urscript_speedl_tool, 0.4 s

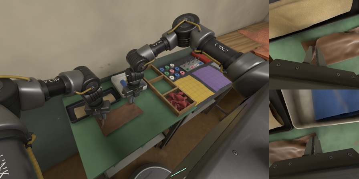R 8 596 452, -4 100 -5, 82 6 58, 5. L -145 585 328, 6 100 4, 99 -6 8, 13. Base. Camera 615, 3 74 67, 100 -5 0

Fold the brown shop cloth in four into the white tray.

speedl(in_tool([0.001, 0.008, 0.000, 0.00, 0.00, 0.00]), a=5) # right
rq_move(219) # right
speedl(in_tool([0.000, -0.011, -0.002, 0.00, 0.00, 0.00]), a=5) # left
rq_move(213) # left
set_base([0.000, 0.000, 0.000])
